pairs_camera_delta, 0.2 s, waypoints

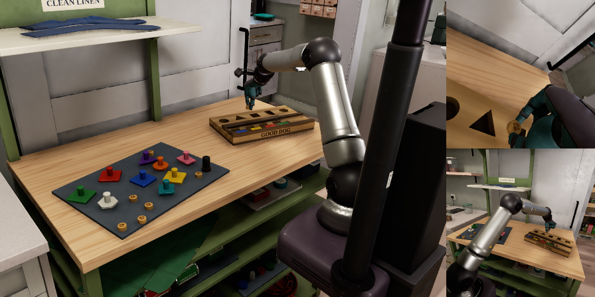R 107 -175 1542, -3 87 49, -28 -48 83, 8, tips 16 31 124, 16 61 125, 7 46 63, -10 43 56, -22 42 51. Base. Camera 625, 2 -89 -45

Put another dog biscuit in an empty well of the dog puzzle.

position x=+27 y=+3 z=+24 rotation rx=+0.2 ry=+0.0 rz=+0.0 grip=-8 thumb thumb_x=+1 thumb_y=+13 thumb_z=-4 index index_x=+2 index_y=-13 index_z=-4 middle middle_x=+0 middle_y=+0 middle_z=+0 ring ring_x=+0 ring_y=+0 ring_z=+0 little little_x=+0 little_y=+0 little_z=+0
